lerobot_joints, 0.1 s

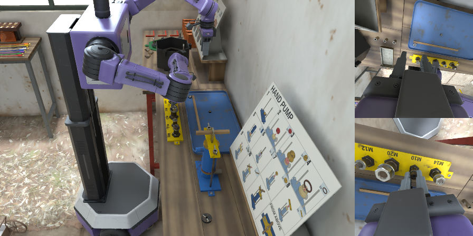R joints 75 11 78 101 -72 -98 -84, 334 48 62, -10 -4 -99, -45 89 0, 16. L joints 115 48 70 106 -43 -101 91, 486 187 270, 0 0 -100, 9 -100 0, 36. Torso joints 809. Base. Camera 339 -1198 931, 1 79 -62, 100 0 2
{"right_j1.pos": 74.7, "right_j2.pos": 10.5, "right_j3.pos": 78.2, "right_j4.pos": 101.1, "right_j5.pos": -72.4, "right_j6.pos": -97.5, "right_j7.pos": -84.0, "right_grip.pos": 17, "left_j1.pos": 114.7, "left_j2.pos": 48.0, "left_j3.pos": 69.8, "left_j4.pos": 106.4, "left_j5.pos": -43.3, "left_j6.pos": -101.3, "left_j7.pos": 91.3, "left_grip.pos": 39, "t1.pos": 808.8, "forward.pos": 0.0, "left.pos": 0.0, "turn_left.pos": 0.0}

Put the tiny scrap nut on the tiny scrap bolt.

{"right_j1.pos": 75.6, "right_j2.pos": 12.9, "right_j3.pos": 77.4, "right_j4.pos": 103.1, "right_j5.pos": -74.2, "right_j6.pos": -92.1, "right_j7.pos": -60.8, "right_grip.pos": 0, "left_j1.pos": 114.8, "left_j2.pos": 48.0, "left_j3.pos": 69.8, "left_j4.pos": 106.3, "left_j5.pos": -43.1, "left_j6.pos": -101.4, "left_j7.pos": 91.3, "left_grip.pos": 39, "t1.pos": 807.6, "forward.pos": 0.1, "left.pos": 0.0, "turn_left.pos": 0.0}
